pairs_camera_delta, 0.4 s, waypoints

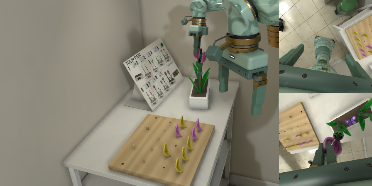R 275 -204 1394, -2 96 29, 55 -23 80, 7. L 230 10 671, 10 88 47, -33 -41 85, 110. Base. Camera 817, -10 -88 -47

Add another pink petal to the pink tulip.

R: position x=+4 y=+7 z=+4 rotation rx=-0.1 ry=-0.4 rz=-0.2 grip=-3 | L: position x=+0 y=+0 z=+0 rotation rx=+0.0 ry=+0.0 rz=+0.1 | base forward=+0 left=+0 turn_left=+0.0
